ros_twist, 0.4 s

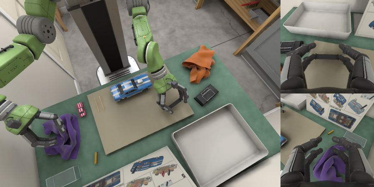R 555 -313 150, 61 43 -67, 57 -82 0, 25, tips 18 -21 147, 18 20 146, -18 21 147, -18 -21 146. L 619 153 71, 75 19 -63, 21 -98 -5, 60, tips 18 38 147, 18 -38 147, -18 -41 147, -18 40 147. Base. Camera 709 -37 643, -33 11 -94, 40 91 -3

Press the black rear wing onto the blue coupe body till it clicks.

right_twist: {linear: {x: 0.000, y: 0.000, z: 0.000}, angular: {x: 0.00, y: 0.00, z: 0.00}}
right_gripper: {position: 0.025}
right_thumb: {thumb_x: 0.000, thumb_y: 0.000, thumb_z: 0.000}
right_index: {index_x: 0.000, index_y: 0.000, index_z: 0.000}
right_middle: {middle_x: 0.000, middle_y: 0.000, middle_z: 0.000}
right_ring: {ring_x: 0.000, ring_y: 0.000, ring_z: 0.000}
left_twist: {linear: {x: -0.108, y: -0.147, z: 0.054}, angular: {x: 0.04, y: 0.56, z: -1.06}}
left_gripper: {position: 0.061}
left_thumb: {thumb_x: 0.000, thumb_y: 0.000, thumb_z: 0.000}
left_index: {index_x: 0.000, index_y: 0.000, index_z: 0.000}
left_middle: {middle_x: 0.000, middle_y: 0.002, middle_z: 0.000}
left_ring: {ring_x: 0.000, ring_y: -0.003, ring_z: 0.000}
cmd_vel: {linear: {x: 0.000, y: 0.000}, angular: {z: 0.000}}
